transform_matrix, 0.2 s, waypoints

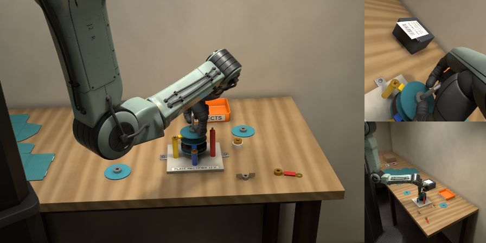R 441 215 947, 0 6 -100, 16 99 6, 17, tips 22 31 129, 23 82 131, 8 52 89, -14 49 80. Base. Camera -135 -673 1528, 46 76 -47, 84 -54 -5
matrix: -0.987 0.162 0.003 0.441 0.162 0.985 0.059 0.215 0.007 0.058 -0.998 0.947; gripper: 0.017; thumb: 0.022 0.031 0.129; index: 0.023 0.082 0.131; middle: 0.008 0.052 0.089; ring: -0.014 0.049 0.080
base: 0.000 0.000 0.000

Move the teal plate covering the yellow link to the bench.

matrix: -0.986 0.164 0.007 0.442 0.164 0.985 0.060 0.215 0.003 0.060 -0.998 0.933; gripper: 0.018; index: 0.022 0.082 0.131
